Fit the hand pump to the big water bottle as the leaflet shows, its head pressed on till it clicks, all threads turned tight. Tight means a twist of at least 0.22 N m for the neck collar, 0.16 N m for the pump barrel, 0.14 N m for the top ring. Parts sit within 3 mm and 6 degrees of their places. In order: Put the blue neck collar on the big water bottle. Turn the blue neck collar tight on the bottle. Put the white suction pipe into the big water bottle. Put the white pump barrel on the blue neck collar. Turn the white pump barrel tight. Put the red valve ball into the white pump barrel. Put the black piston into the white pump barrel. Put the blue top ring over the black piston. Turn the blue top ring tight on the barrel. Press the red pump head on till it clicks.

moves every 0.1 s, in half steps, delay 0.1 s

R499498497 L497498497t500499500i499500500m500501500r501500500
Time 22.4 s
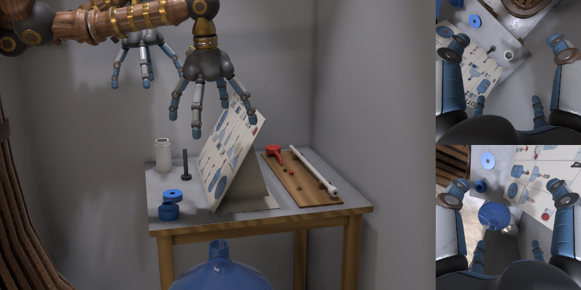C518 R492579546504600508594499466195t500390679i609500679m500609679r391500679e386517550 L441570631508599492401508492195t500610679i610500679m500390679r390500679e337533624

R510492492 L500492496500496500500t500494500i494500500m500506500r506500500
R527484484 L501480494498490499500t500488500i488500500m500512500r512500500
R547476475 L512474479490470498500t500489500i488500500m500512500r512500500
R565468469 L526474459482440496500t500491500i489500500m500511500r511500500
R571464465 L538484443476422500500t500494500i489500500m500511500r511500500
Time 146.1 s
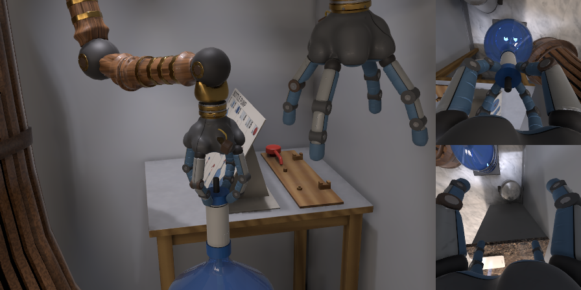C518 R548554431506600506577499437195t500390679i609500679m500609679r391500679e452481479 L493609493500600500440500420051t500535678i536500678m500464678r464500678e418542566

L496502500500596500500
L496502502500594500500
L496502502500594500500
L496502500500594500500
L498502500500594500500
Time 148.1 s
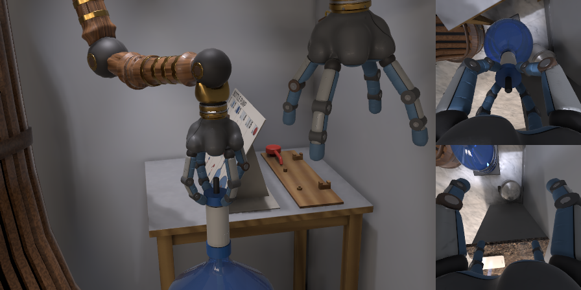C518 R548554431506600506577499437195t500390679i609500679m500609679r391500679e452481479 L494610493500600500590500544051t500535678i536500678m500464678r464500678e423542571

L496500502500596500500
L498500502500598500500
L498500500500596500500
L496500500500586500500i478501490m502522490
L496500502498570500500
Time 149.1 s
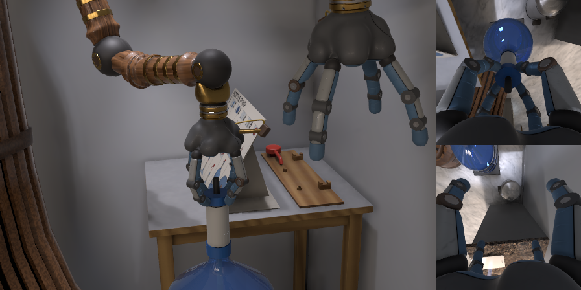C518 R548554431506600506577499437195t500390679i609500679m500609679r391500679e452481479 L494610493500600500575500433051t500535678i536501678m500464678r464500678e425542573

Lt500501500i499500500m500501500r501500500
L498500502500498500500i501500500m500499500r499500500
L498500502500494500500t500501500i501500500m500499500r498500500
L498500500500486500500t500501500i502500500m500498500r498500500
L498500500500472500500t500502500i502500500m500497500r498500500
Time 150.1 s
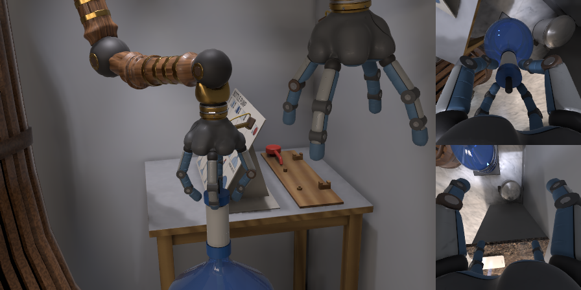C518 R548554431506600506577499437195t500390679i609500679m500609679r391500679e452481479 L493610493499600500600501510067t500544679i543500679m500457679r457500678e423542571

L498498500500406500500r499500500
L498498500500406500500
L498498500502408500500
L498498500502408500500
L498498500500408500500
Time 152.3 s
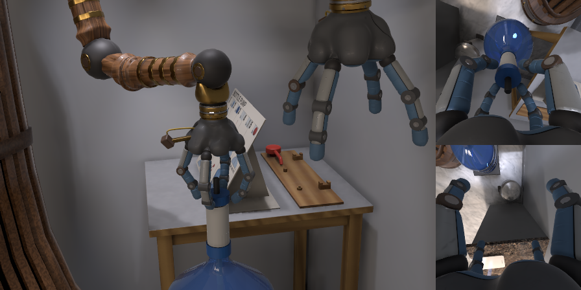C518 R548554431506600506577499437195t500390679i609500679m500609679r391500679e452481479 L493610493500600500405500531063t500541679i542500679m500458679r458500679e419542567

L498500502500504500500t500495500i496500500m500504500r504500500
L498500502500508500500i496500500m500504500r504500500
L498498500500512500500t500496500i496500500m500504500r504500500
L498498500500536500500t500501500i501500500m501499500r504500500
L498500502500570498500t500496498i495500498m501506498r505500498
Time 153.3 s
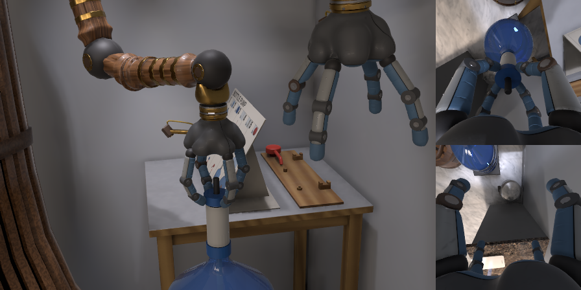C518 R548554431506600506577499437195t500390679i609500679m500609679r391500679e452481479 L493611493500600500462500592052t500535678i536500678m499463678r464500678e420542568

L498498500500594500500
L496498500500592500500
L496498500500592500500
L496498500500594500500
L496498500500594500500
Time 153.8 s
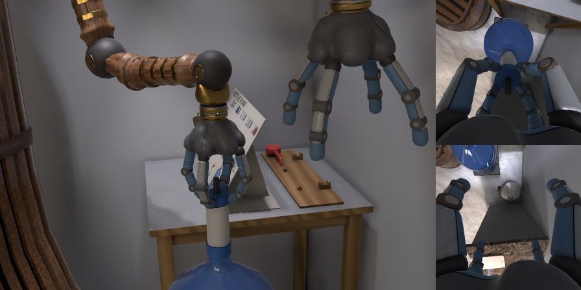C518 R548554431506600506577499437195t500390679i609500679m500609679r391500679e452481479 L494611493500600500549500587052t500535678i536500678m499463678r464500678e422542569

L496498500500594500500
L496498500500594500500
L496498502498594500500
L496498502498592500500
L496498502500592500500
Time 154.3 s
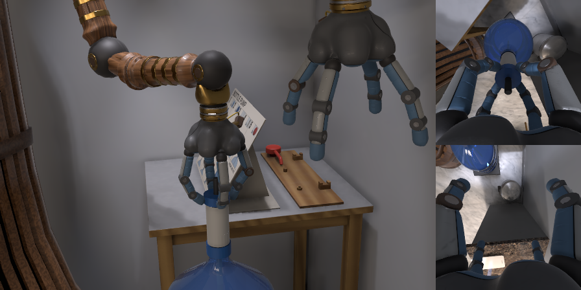C518 R548554431506600506577499437195t500390679i609500679m500609679r391500679e452481479 L494611493500600500599500514052t500535678i536500678m499464678r464501678e423542571

L496498502500592500500e522496506
L496498502500582500500
L496498502500568500500
L496496502500538500500i478501490m502522490r522498490
L496496502500512500500
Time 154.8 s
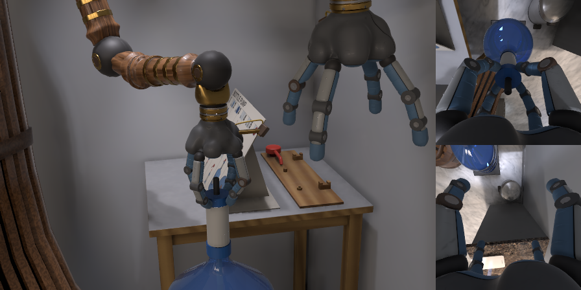C518 R548554431506600506577499437195t500390679i609500679m500609679r391500679e452482479 L494611493500600500576500435052t500535678i536500678m499464678r464501678e425542573

hold
hold
Lt500488495i483500493m500517493r516499493
L496496502500496500500t500496499i494500498m500506498r506500498
Lt500501500i501500500m500499500r499500500
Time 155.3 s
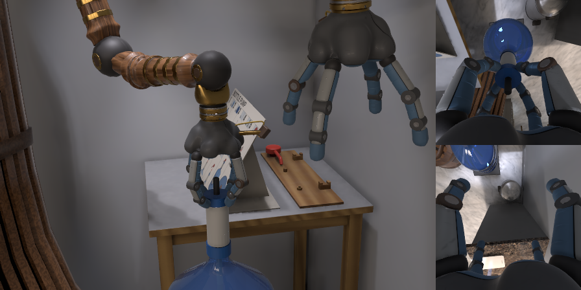C518 R548554431506600506577499437195t500390679i609500679m500609679r391500679e452482479 L494611493500600500575500433052t500535678i536501678m500464678r464500678e425542573

L496498502500494500500t500501500m500499500r499500500
L498498502500486502500t500501500i501500500m500498500r498500500
L498498502500472502500t500501500i502499500m500498500r498500500
L498500502500442500500t500505500i505499500m500495500r495500500
L498500500502416500500t500506499r495500500
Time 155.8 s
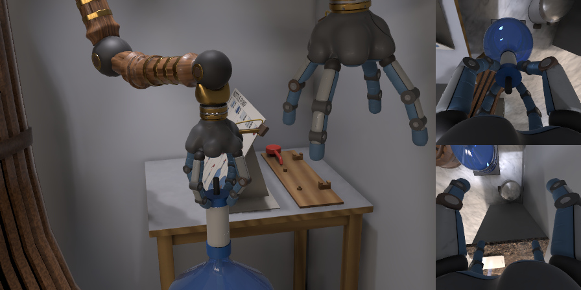C518 R548554431506600506577499437195t500390679i609500679m500609679r391500679e452481479 L493611493500600499590500455060t500540679i540501679m500460679r461500679e424542573

L498500500502406500500t500505499
L498500500500404500500t500502500m500498500
L496500500500402500500
L498498500500402500500
L498498502500406500500
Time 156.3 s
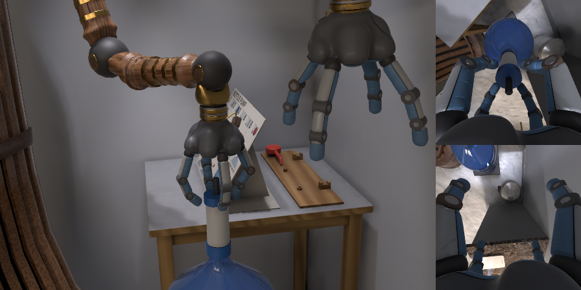C518 R548554431506600506577499437195t500390679i609500679m500609679r391500679e452481479 L493611493499600500589501546068t500544679i543500679m500457679r457500679e423542571

L498498502500408500500
L498498500500408500500
L498498498502408500500
L498498500502408500500
L498498500500408500500
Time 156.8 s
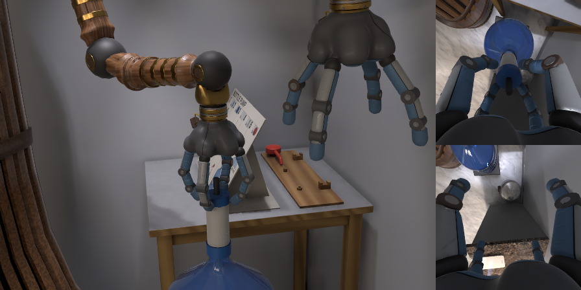C518 R548554431506600506577499437195t500390679i609500679m500609679r391500679e452481479 L493611493500600500528500596068t500544679i543500679m500457679r457500679e422542570

L498498500500408500500
L500498502500408500500
L498498502500408500500
L498500500500408500500
L498500500500416500500
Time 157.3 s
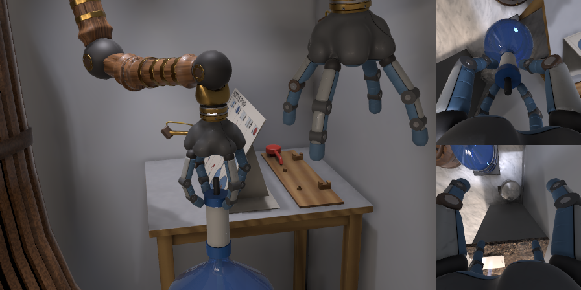C518 R548554431506600506577499437195t500390679i609500679m500609679r391500679e452481479 L493611493500600500442500581068t500544679i543500679m500457679r457500679e420542568

L498498500500428500500
L496498500500452500500
L498498502500480500500
hold
hold
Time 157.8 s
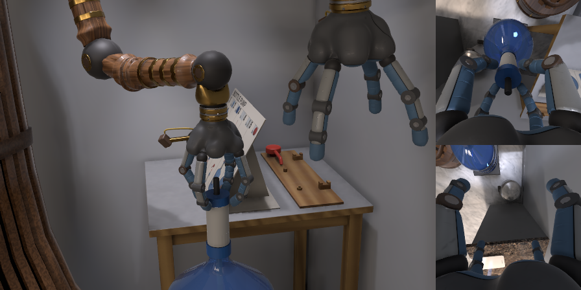C518 R548554431506600506577499437195t500390679i609500679m500609679r391500679e452481479 L493611493499600500412500547068t500544679i543500679m500457679r457500679e419542568

Lt500497500i497500500m500502500r502500500
L498498500500502500500t500495500i495500500m500505500r505500500
L498498500500504500500t500495500
L498498500500504498500t500495500i495500500m500505500r505500500
L498500500500508498500t500495500i495500500m500505500r505500500
L498500502500520500500t500495500i495500500m500505500r505500500
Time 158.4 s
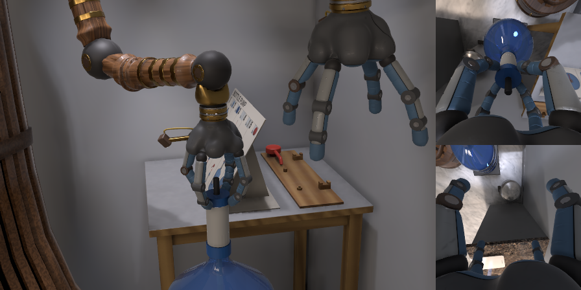C518 R548554431506600506577499437195t500390679i609500679m500609679r391500679e452481479 L493611493500600500414500550056t500537679i538500679m500462679r462500679e419543568

L498498502500550500500t500497499i496500498m500504498r504500498
L498500500500580500500t500492496i487500494m500513494r513500494
L498500500500592500500t500486493i479500490m500522490r522500490
L498498500500592500500t500485492i477500489m501523489r523499489
L498498502500592500500t500485493
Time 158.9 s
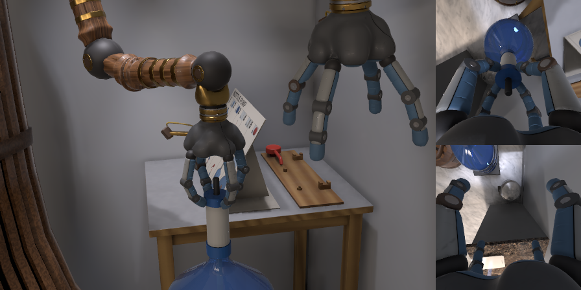C518 R548554431506600506577499437195t500390679i609500679m500609679r391500679e452481479 L493611493500600500468500595052t500535678i536500678m499463678r464501678e420542569

L498498500500594500500i478501490
L498496500500594500500t500486494m501522490r522499490
L498496500500594500500
L498496500500594500500
L496496500500592500500
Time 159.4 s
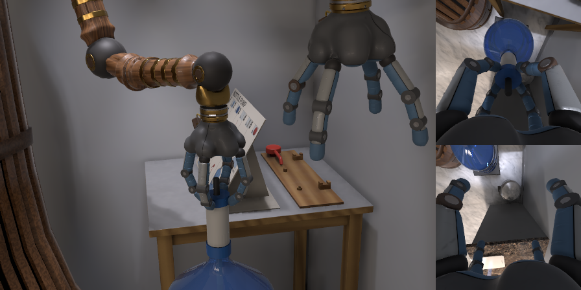C518 R548554431506600506577499437195t500390679i609500679m500609679r391500679e452482479 L494612493499600500547500588052t500535678i536500678m500464678r464500678e422542569

L496496502498592500500
L496496500498594500500
L496496500500594500500
L496496502500592500500
L496496502500592500500
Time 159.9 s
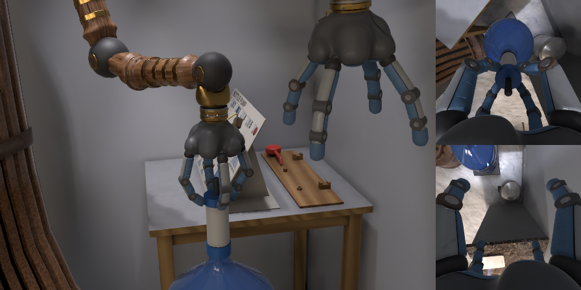C518 R548554431506600506577499437195t500390679i609500679m500609679r391500679e452482479 L494612493500600500600500508052t500536678i536500678m500464678r464501678e423542571

L496496500500594500500
L496496500498590500500
L496496502498578500500
L496496502500560500500i479503490m503522490r522496490
L496496500500532500500i479508491m509521491r522490490
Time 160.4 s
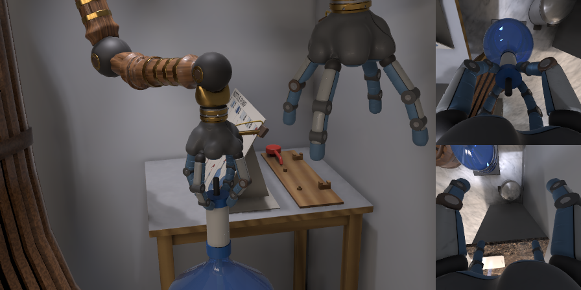C518 R548554431506600506577499437195t500390679i609500679m500609679r391500679e452482479 L494612493500600500581500441051t500536678i534494678m493464678r464507678e424542572

Li481513491m514521491r522486490
Li481515491m515521491r522484490
Li480516490m516521490r521483490
Lt500490496i485508494m507515494r515493494
Lt500497499i496502499m501503499r503500499
L498488502t500500499i500499500m498499500r499503500
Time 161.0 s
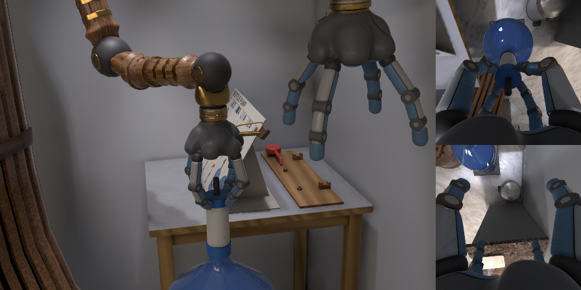C518 R548554431506600506577499437195t500390679i609500679m500609679r391500679e452482479 L493612493500600500577500436052t500536678i536494678m494465678r465504678e425542573

L498468502t500501500m499498500r498502500
L500444502t500501499i501500499m499498499r498501499
L504426502500496498500t500502500i502500500m500497500r498500500
L515418510497484492500t500507500i509503500m503492500r492497500
L540418526492456477500t500507501i509505501m505492501r492495501
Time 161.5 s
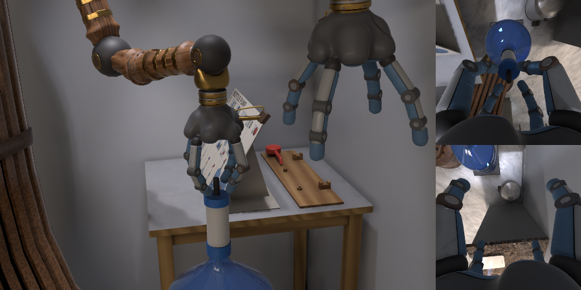C518 R548554431506600506577499437195t500390679i609500679m500609679r391500679e452481479 L494601493501600499576499435057t500539678i537493678m493462677r462507678e425542573

L562422542487432467500i507505501m506493501r493495501
L571428553477418464500t500503500i504504501r496496501
L574436562470412463500
L576446568461412464500m501499500
L574454570455414465500i501501500
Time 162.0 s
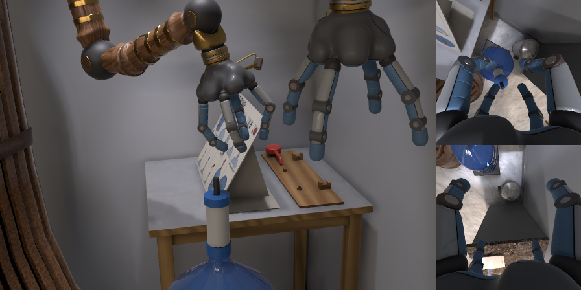C518 R548554431506600506577499437195t500390679i609500679m500609679r391500679e452481479 L514578507535593492593465504073t500547679i546499679m499454679r454501679e412545578

L573460576449416469500r500499500
L571464579442418474500
L566472585438420478500
L564480589434424481500
L561486594429426487500
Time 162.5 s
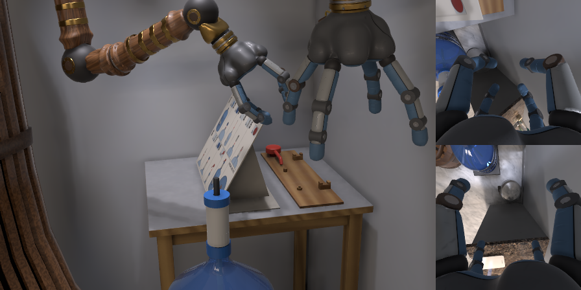C518 R548554431506600506577499437195t500390679i609500679m500609679r391500679e452481479 L534568529565575487548473584073t500547679i547500679m500453679r454500679e398547582

L556492600426428493500
L552500604426430501500
L548508607425432507500
L543514611427434509500
L535522612429438511500
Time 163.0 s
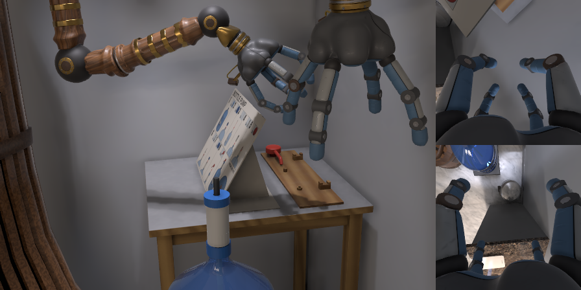C518 R548554431506600506577499437195t500390679i609500679m500609679r391500679e452481479 L549567554574565486488533593073t500547679i547500679m500453679r454500679e397547584

L527530611432440513500
L521534609436442516500
L515540608442444520500
L511546608447446527500
L506552603453448530500
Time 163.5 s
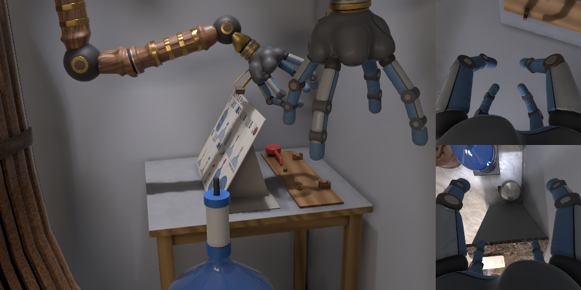C518 R548554432507600506577499437195t500390679i609500679m500609679r391500679e452481479 L557578589572569487436572527073t500547679i547500679m500453679r454500679e405547588

L500554602459448532500
L496558600466450537500
L493560596472452539500e571484537
L489564593478452540500
L485568595482452540500
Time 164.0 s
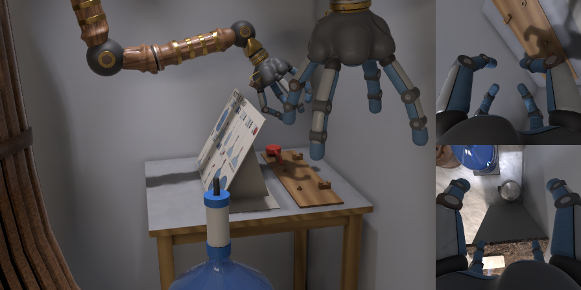C518 R548554431507600506577499437195t500390679i609500679m500609679r391500679e452481479 L557594614554583489418550472073t500547679i547500679m500453679r454500679e417544594

L481570589488454541500
L478572584492456539500
L476572578496460538500
L475570572500464538500
L476564562503470532500
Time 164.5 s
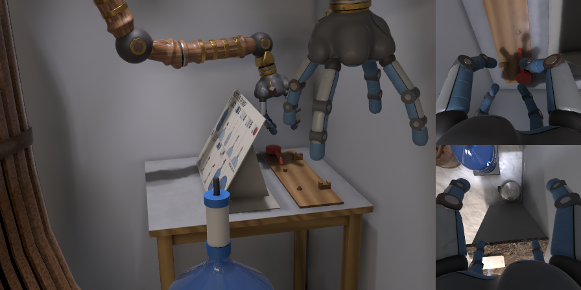C518 R548554432507600506577499437195t500390679i609500679m500609679r391500679e452482479 L550616640523597495428513432073t500547679i547500679m500453679r454500679e437537604

L479558552505478527500
L482544536506486521500
L488526519505492511500
L491512505502496504500
hold
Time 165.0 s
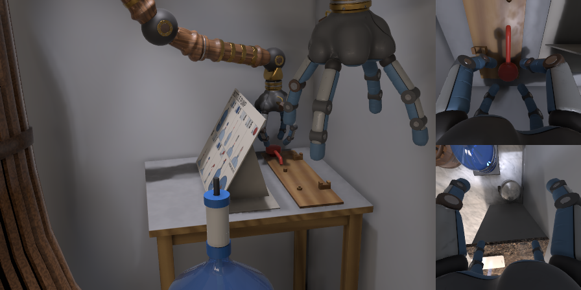C518 R548554432506600506577499437195t500390679i609500679m500609679r391500679e452482479 L545631652500600499441500420073t500547679i547500679m500453679r454500679e454526613

hold
hold
L498498500
hold
L498500500
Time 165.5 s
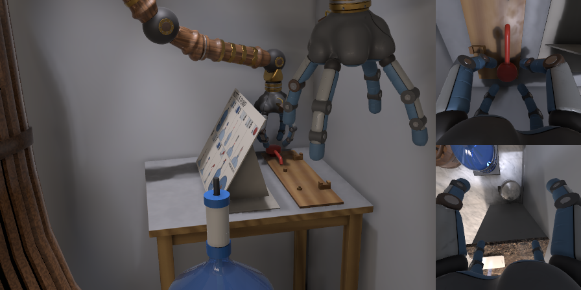C518 R548554431506600506577499437195t500390679i609500679m500609679r391500679e452482479 L545632653500600499441499419073t500547679i547500679m500453679r454500679e454525613

L498508504502502498500
L499516506
L499522506
L500522504
L496518500
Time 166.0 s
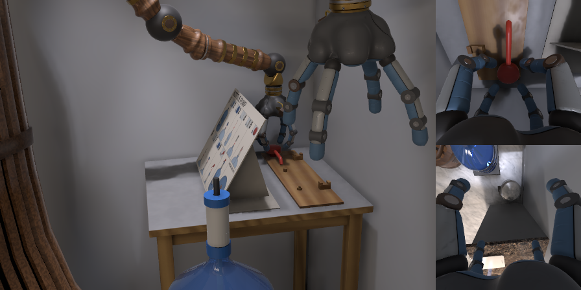C518 R548554431506600506577499437195t500390679i609500679m500609679r391500679e452482479 L545636654500600500440500420073t500547679i547500679m500453679r454500679e457523615

L496510498
hold
hold
hold
hold
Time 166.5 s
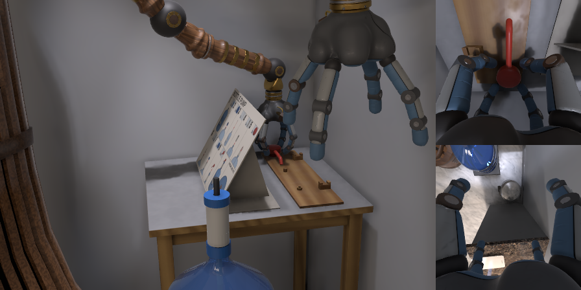C518 R548554431506600506577499437195t500390679i609500679m500609679r391500679e452482479 L545640654500600500440500420073t500547679i547500679m500453679r454500679e460521616

hold
L494494497
hold
hold
hold
Lt500496500i495500500m500504500r505500500
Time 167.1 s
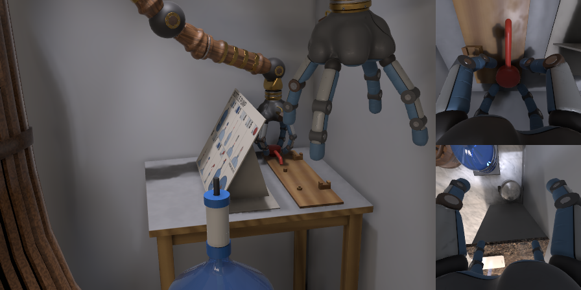C518 R548554431506600506577499437195t500390679i609500679m500609679r391500679e452482479 L545639654500600500440500420073t500547679i547500679m500453679r454500679e459521616

Li494500500
L496496500500502500500t500496500m500504500r505500500
Lt500496500i494500500m500504500r505500500
L496494498t500496500i494500500m500504500r505500500
L496494498500502500500t500496500i494500500m500504500r505500500
Lt500496500i494500500m500504500r505500500
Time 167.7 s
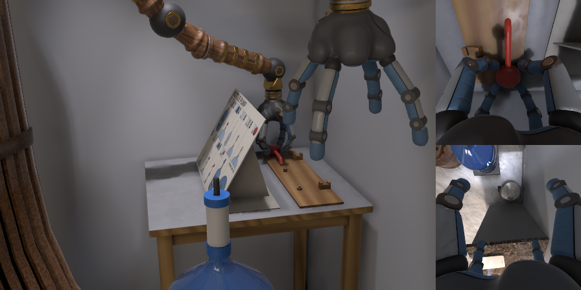C518 R548554431506600506577499437195t500390679i609500679m500609679r391500679e452482479 L545639654500600500439500420060t500540679i538500679m500460679r461500679e459521616

Lt500496500i494500500m500504500r505500500
Lt500496501i494500500m500504501r505500500
L496492498500502500500t500496500i499500499m500504500r500500499
L496472498t500495500m501500500r500500499
L497450494500500498500t500494500
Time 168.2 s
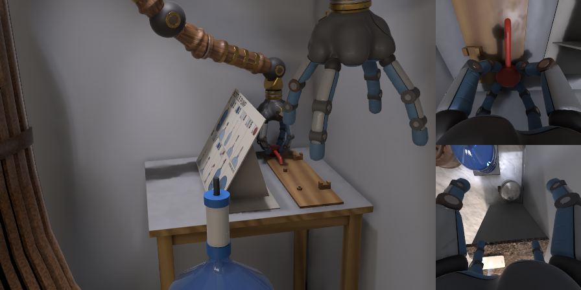C518 R548554431506600506577499437195t500390679i609500679m500609679r391500679e452482479 L545638654500600500438500421050t500534679i534500680m500464679r464500679e458522615

L506438478499500490500t500493497i487500495m500512495r512500495
L518436460498502482500t500482490i469500484m500532484r531500485
L526436440495502471500t500472482i454500472m500547471r545500473
L532436425493502465500t500469480i452500468m500549468r547499469
L535438413494504463500
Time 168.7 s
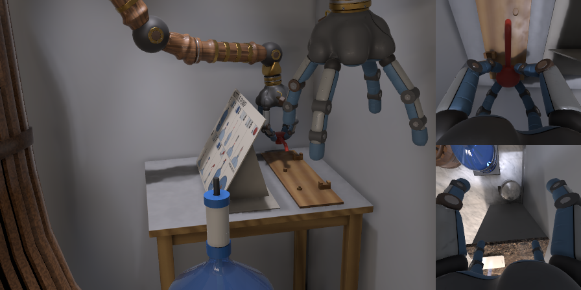C518 R548554431506600506577499437195t500390679i609500679m500609679r391500679e452482479 L550623646514599498438507422046t500531678i532500678m500465679r466500678e445532607

L535438405494504459500i453499468
L530440400494506459500
L526440398496508459500m500548468
L522442396496508461500
L517444393498508464500
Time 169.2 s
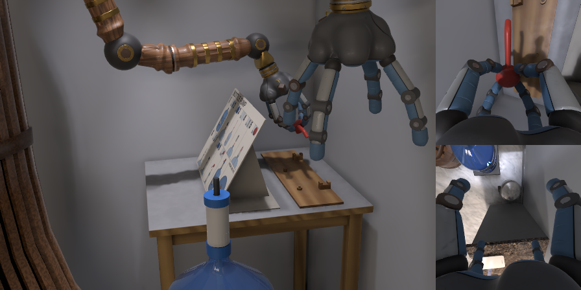C518 R548554431506600506577499437195t500390679i609500679m500609679r391500679e452481479 L561605617551586493441528425045t500530678i531500678m500465678r466500678e423543594

L511446391500510464500
L507450386501510466500
L499452385505512472500
L493454385508512477500
L487458386510512483500
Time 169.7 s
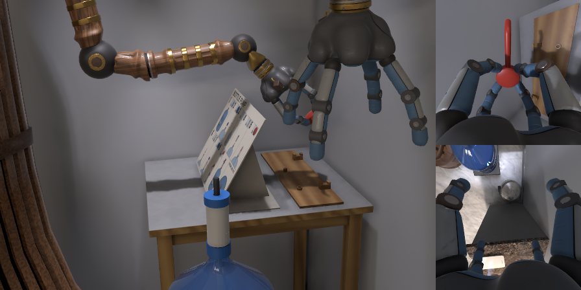C518 R548554431506600506577499437195t500390679i609500679m500609679r391500679e452481479 L565592589571570489444545430045t500530678i531500678m500465678r466500678e410546588

L481460386513514487500r546498470
L471464387517516492500
L463468386519518494500
L457472387520518496500
L448476390522520498500
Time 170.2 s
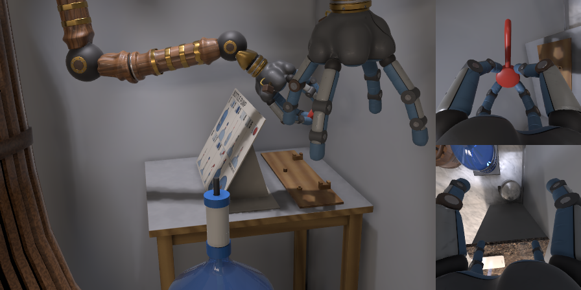C518 R548554431506600506577499437195t500390679i609500679m500609679r391500679e452481479 L559582558576564488441560446045t500530678i531500678m500465678r466500678e403547584

L440482396524522504500
L434488399527524511500
L429492403528526517500
L425496406530528523500
L418500412531532529500
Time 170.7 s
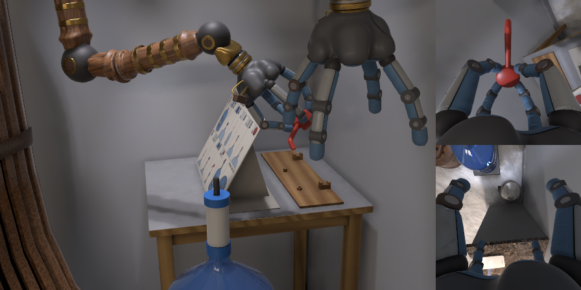C518 R548554431506600506577499437195t500390679i609500679m500609679r391500679e452481479 L540578526567574489426564480045t500530678i531500678m500465678r467500678e403547581

L412504417531534533500i454499469m499549467r546497470
L409508423529536537500
L407514428528540541500e571486477
L404520434526544545500
L403524442522544546500
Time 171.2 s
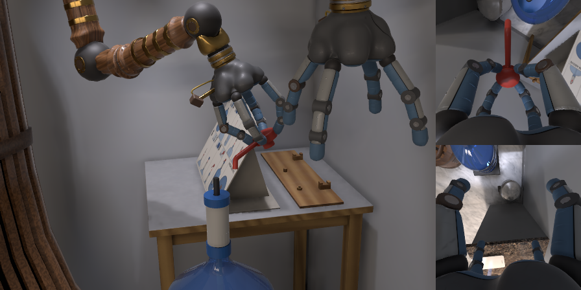C518 R548554431506600506577499437195t500390679i609500679m500609679r391500679e452481479 L515581504536593494410536525045t500530678i531500678m500465678r466500678e417544575

L405528448518544544500
L416530460514540542500
L440524474507528531500
L469514489502516516500
L486506499
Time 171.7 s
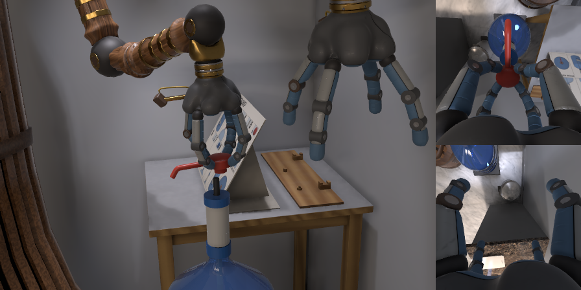C518 R548554431506600506577499437195t500390679i609500679m500609679r391500679e452481479 L494589493504600500417503556045t500530678i531500678m500465678r466500678e425541571

L496500500500502504500
hold
hold
Li454498469m499549466r546496470
hold
